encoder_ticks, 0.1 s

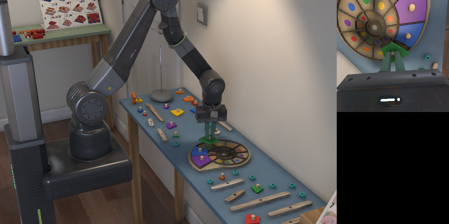R joints -1 46 97 11 35 -82, 512 -28 69, 3 11 -99, -96 28 0, 10. Torso joints 481. Base. Camera -278 -1510 981, 35 83 -44, 92 -39 -2
2032,2571,3150,2174,2451,1120,10,481,0,0,2048

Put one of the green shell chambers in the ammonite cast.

2018,2579,3158,2183,2441,1076,0,481,0,0,2048
